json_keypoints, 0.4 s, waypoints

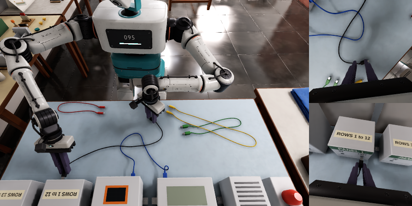R 660 -241 831, 50 4 -87, 8 -100 0, 16. L 387 111 838, 0 0 -100, -65 -76 0, 30. Base. Camera 781 160 1544, -57 -5 -82, -7 100 -1
{"right": {"points": [600.5, -246.5, 934.5, 658.9, -223.5, 830.7, 661.7, -259.3, 830.5]}, "left": {"points": [386.5, 111.4, 957.7, 370.3, 92.6, 837.7, 402.9, 130.3, 837.7]}, "base": [0.0, 0.0, 0.000]}

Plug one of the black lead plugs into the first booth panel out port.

{"right": {"points": [615.2, -245.6, 934.3, 674.4, -230.5, 830.5, 675.9, -250.5, 830.5]}, "left": {"points": [386.5, 111.3, 957.8, 370.3, 92.6, 837.7, 402.9, 130.2, 837.8]}}
